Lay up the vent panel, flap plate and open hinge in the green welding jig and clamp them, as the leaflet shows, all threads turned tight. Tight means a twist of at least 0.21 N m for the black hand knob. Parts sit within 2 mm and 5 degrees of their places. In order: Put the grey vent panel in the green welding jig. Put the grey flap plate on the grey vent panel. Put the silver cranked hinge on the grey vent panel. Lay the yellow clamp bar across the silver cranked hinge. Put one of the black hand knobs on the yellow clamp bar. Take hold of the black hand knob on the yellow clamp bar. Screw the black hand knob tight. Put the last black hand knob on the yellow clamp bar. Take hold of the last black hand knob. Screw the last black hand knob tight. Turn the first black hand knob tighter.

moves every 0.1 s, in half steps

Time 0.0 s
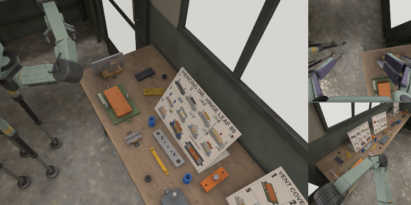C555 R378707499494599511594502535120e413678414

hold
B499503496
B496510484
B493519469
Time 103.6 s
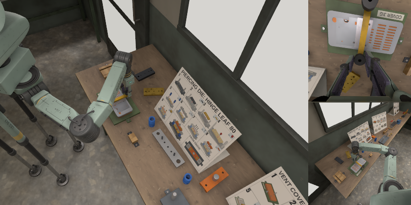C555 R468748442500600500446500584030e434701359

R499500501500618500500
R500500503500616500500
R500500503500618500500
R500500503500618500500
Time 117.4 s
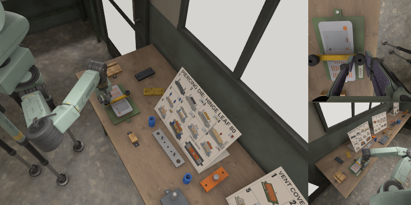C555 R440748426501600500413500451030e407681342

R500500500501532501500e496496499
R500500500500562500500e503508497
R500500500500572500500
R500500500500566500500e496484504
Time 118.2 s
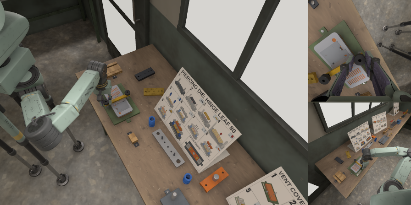C555 R440748426501600500400501503030e407679342

R500500500500502500512
hold
hold
hold
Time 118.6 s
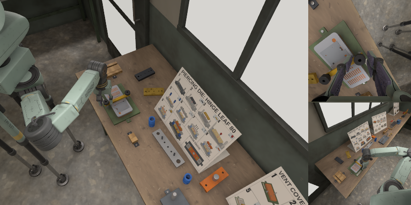C555 R440748426501600500400501504042e406679342

hold
hold
R500482500
R497462500
R490442499500494492500
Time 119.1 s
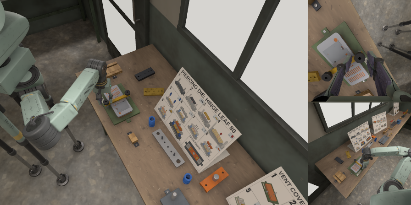C555 R440744426501600500400501504042e405677342

R483432498502490483500
R477428498502488477500e451492478
R474430495501486476500
R479444496501490482500
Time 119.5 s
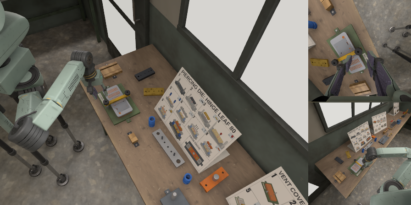C555 R436728425517599502402517495042e395674339

R484458499501494490500
R493480499
hold
R500500500500500500500
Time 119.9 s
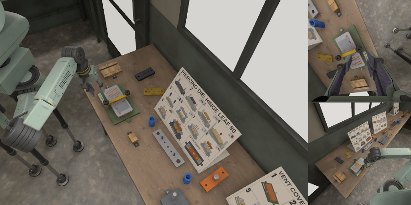C555 R434723425521598503403521493042e392674338

hold
hold
hold
hold
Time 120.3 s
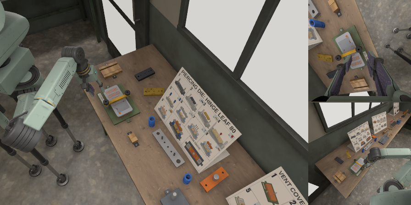C555 R433723425521598503403522493042e392674338

hold
hold
hold
hold
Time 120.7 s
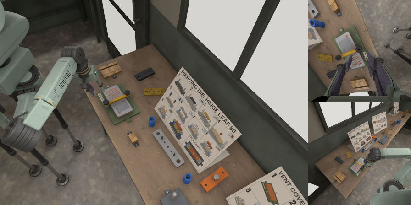C555 R433723425521598503403521493042e392674338

done
